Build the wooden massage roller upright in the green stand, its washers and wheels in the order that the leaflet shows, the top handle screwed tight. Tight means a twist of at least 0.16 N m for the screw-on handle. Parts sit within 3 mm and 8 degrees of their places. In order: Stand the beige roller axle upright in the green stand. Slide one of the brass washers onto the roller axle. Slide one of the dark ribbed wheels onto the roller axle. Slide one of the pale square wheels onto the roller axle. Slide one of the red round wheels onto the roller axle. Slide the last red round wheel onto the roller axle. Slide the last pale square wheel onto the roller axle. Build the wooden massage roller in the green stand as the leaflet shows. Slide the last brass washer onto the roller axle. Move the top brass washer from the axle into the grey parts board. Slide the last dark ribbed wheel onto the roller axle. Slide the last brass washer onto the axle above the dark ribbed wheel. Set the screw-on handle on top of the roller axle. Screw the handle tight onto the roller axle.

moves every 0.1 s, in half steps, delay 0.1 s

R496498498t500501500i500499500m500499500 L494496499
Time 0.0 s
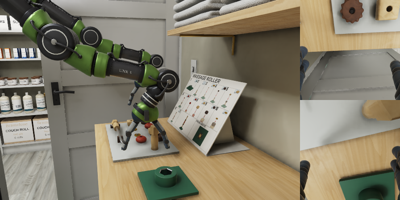C512 R495576423500600500599500513126t500425646i512574647m488574647e431490414 L489565538500600500401500487126t500575645i512426647m488426647e426479527

R503496494504492496500t500509500i500491500m500491500
R513492487509480489500t500512500i500488500m500488500
R522488474515462483500t500511500i500489500m500489500
R527482463520446476500t500510499i500490499m500490499
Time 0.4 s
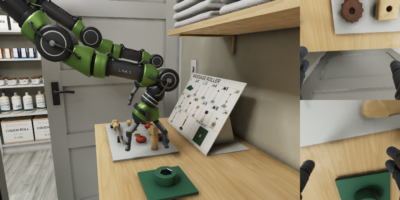C512 R497575421503600503598496520111t500435646i512563647m488563647e430491414 L489565538500600500401500487126t500575645i512426647m488426647e426479527

R522478456519432470500t500511500i500489500m500489500
R512472451515422469500t500511500i500489500m500489500
R494468452509418469500t500512500i500488500m500488500
R478464458503414470500t500511500i500489500m500489500
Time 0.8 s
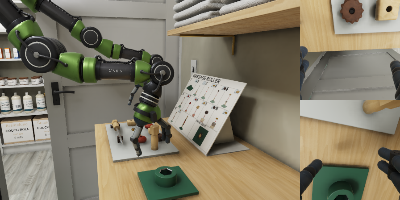C512 R501571414516597519580476556085t500448646i512551647m488551647e422498409 L489565538500600500401500487126t500575645i512426647m488426647e426479527

R459464469500414472500t500511500i500489500m500489500
R444464481496414472500t500501500i500499500m500499500
R430464498492414473500t500509499i500493499m500493499
R419464517489414471500t500504500i500496500m500496500
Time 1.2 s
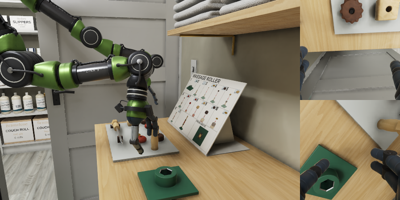C512 R494565409520594528537466587067t500457646i512541647m488541647e405508407 L489565538500600500401500487126t500575645i512426647m488426647e426479527

R411468542489414471500t500505500i500495500m500495500
R409472562492414473500t500509499i500493500m500493500
R409476578494414474500t500518496i500486498m500486498
R411482588496412476500t500499500i500499500m500499500 L496498500
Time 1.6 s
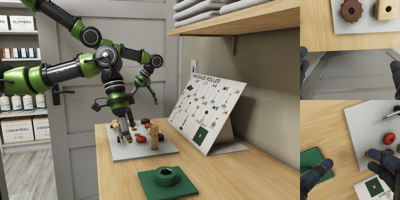C512 R480560417520592533483470594050t500467645i512534647m488534647e383515407 L489565538500600500401500487126t500575645i512426647m488426647e426479527

R414488594496412478500i500504500m500504500
R418492594494412478500i500507501m500507501
R422498591492412481500
R427504587492412481500
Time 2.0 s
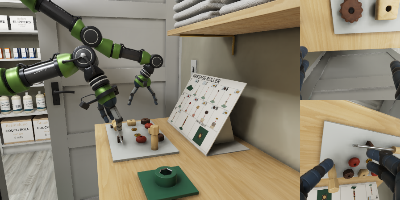C512 R465558433513592538434479572053t500464645i512535646m488535646e365517405 L489565538500600500401500487126t500575645i512426647m488426647e426478528

R435508580488414481500
R444512569486418481500
R455512556486428481500
R466512543488442483500
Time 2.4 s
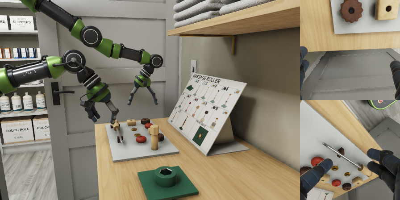C512 R454559446504594534405493531054t500464645i512535647m488535647e355516402 L489565538500600500401500487126t500575645i512426647m488426647e426478528

R476508528493462489500
R487504513497480494500
hold
hold
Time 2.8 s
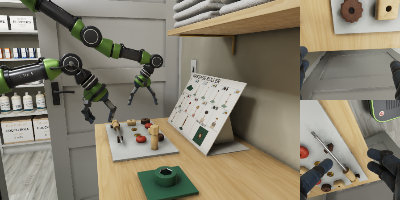C512 R450561451503595531400500509054t500464645i512535647m488535647e353516400 L489565538500600500401500487126t500575645i512426647m488426647e426478528

hold
R498500500
hold
R496500500
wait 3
B500500502
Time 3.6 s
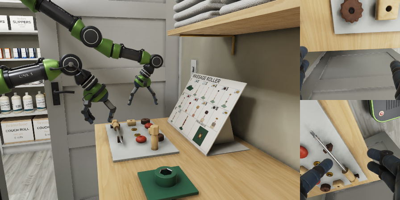C512 R450561451503595531400500509054t500464645i512535647m488535647e352515400 L489565538500600500401500487126t500575645i512426647m488426647e426478528

B502498511
B506496526
B511493542
B514491555
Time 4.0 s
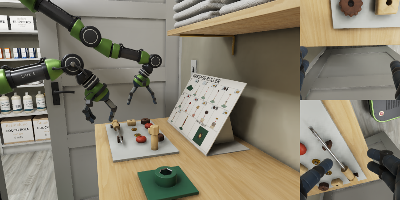C512 R451561455502595531400500505054t500464645i512535647m488535647e356515399 L487565543500600500401500484126t500575645i512426647m488426647e425478530

R502500500 B516490564
B516490567
B515490563
B513491555
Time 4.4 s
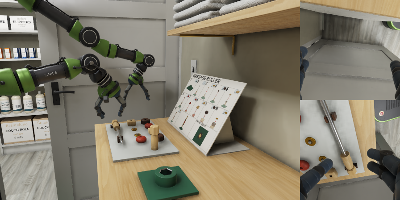C512 R458561472496595531401500487054t500464645i512535647m488535647e373516401 L477565566500600500406500466126t500575645i512426647m488426647e418478542

B510494543
B506496527
hold
hold
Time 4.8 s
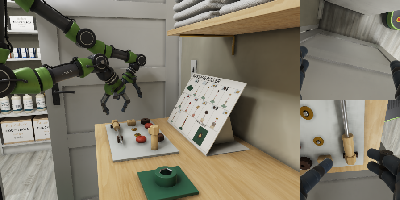C512 R459561485492595530403500474054t500464645i512535647m488535647e385515403 L466565581500600500411500454126t500575645i512426647m488426647e410479549

hold
hold
hold
hold
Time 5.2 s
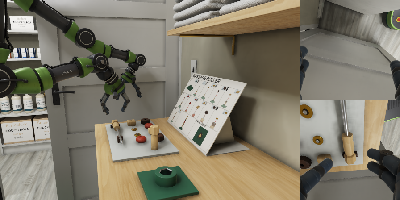C512 R459561485492595530403500474054t500464645i512535647m488535647e385515403 L465565581500600500411500454126t500575645i512426647m488426647e410478549

R498518506t500505500i500495500m500495500
R497540512
R495564517t500505500i500495500m500495500
R496574522
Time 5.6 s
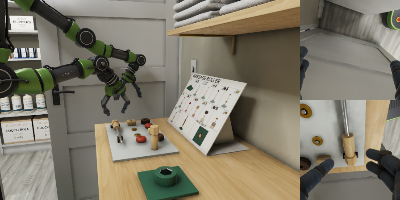C512 R459564486492595530403500474048t500467645i512532647m488532647e386516403 L466565581500600500411500454126t500575645i512426647m488426647e411478549

R496574522t500510498i500492499m500492499
R496566522t500503499i500497499m500497499
R495556517t500499500i500499500m500499500
R494544513i500502500m500502500
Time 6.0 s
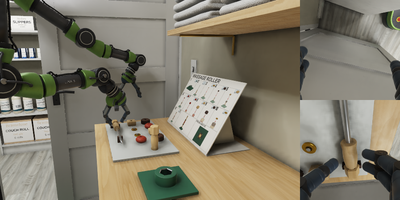C512 R459576490492595530403500474035t500474644i512526646m488526646e388516405 L465565581500600500411500454126t500575645i512426647m488426647e411478549

R497526505t500498501
hold
R498502499
hold
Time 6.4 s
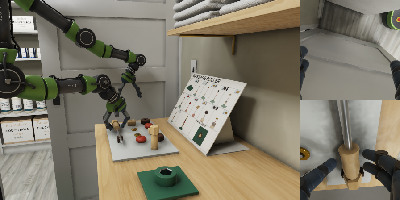C512 R459582492492595530403500474040t500470645i512528646m488528646e389516406 L466565581500600500411500454126t500575645i512426647m488426647e411478549

hold
Rt500505500i500496500m500496500
hold
Rt500505500i500496500m500496500
Rt500505500i500496500m500496500
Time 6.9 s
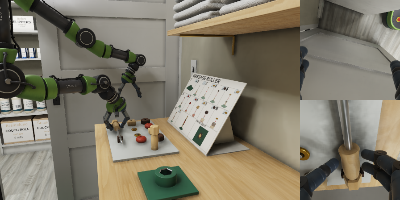C512 R459583492492595530403500474033t500475645i512525646m488525646e390516406 L466565581500600500411500454126t500575645i512426647m488426647e411478549

Rt500505500i500496500m500496500
Rt500505500i500496500m500496500
Rt500505500i500496500m500496500
Rt500499500i500496501m500501501
Rt500503499i500499500m500499500
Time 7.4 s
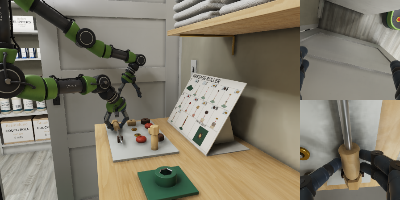C512 R459582492492595530403500474025t500479646i512521646m488522647e390516406 L466565581500600500411500454126t500575645i512426647m488426647e411478549

Rt500507497i500496498m500495498
Rt500512496i500494497m500492497
Ri500493497m500492497
Ri500492498m500492498
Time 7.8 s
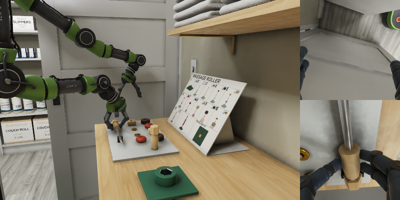C512 R459583492492595530403500474023t500481645i512520646m488521646e389516406 L466565581500600500411500454126t500575645i512426647m488426647e411478549

Rm500491498
hold
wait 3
R498496499
hold
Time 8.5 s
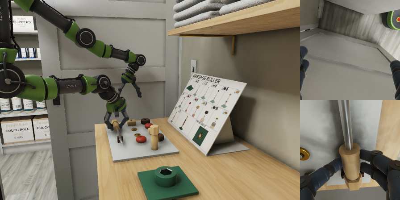C512 R459583492492595530403500474023t500481645i512520646m488521647e389516406 L466565581500600500411500454126t500575645i512426647m488426647e411478549

hold
hold
R499478498
R499454496
R502432492496500499500
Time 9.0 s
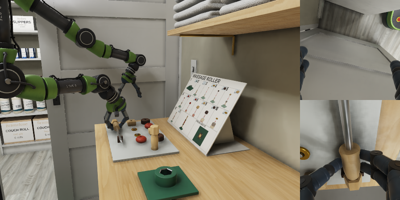C512 R459582492492595530403500474023t500481645i512520647m488521647e389516406 L466565581500600500411500454126t500575645i512426647m488426647e411478549

R505420483493500496500
R511420459483500493500
R520428433474500489500
R530444405461502485500
